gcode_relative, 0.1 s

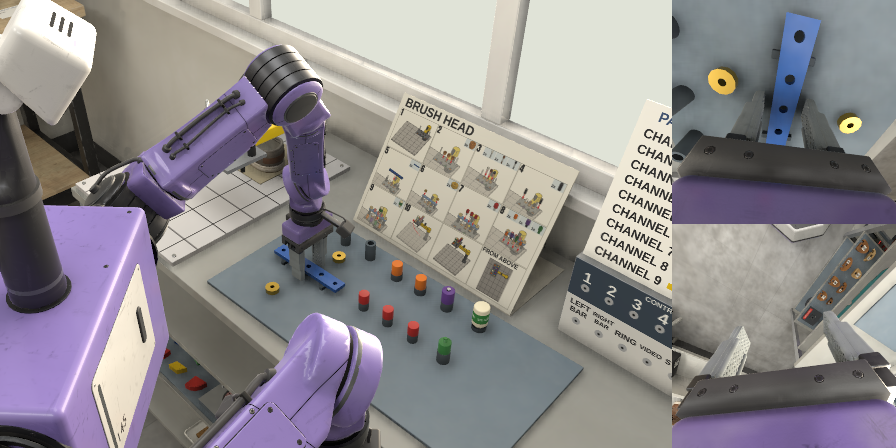R 380 -189 333, 0 0 -100, 0 100 0, 94. L 307 534 26, 0 0 -100, -66 -75 0, 48. Base. Camera 398 -591 1001, -3 79 -61, 100 3 0

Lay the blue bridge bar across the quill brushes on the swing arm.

T2 G91 G1 X-0.1 Y0.0 Z-0.4 A0.0 B0.0 C0.0 S7.8
